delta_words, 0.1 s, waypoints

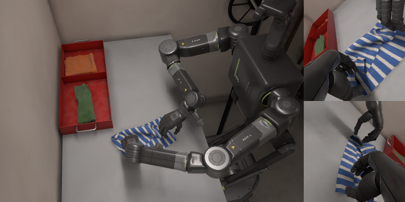R 92 1175 726, -3 100 -1, -94 -3 -35, 33, tips 15 23 124, 21 71 125, 4 71 126, -13 72 122, -28 74 109. L -74 1180 639, -1 100 3, 23 3 -97, 31, tips 15 -24 124, 21 -70 125, 4 -70 126, -13 -71 122, -28 -72 109. Base. Camera 1234, 0 79 62, 100 0 0

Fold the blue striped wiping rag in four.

R left 2 down 14 near 4 tipaway 0t500500499i500500500m500499499r500500500l500500500 L left 2 down 11 near 2 tipaway 0t500500501i500500500m499500499r500499500l500500500 B500500500
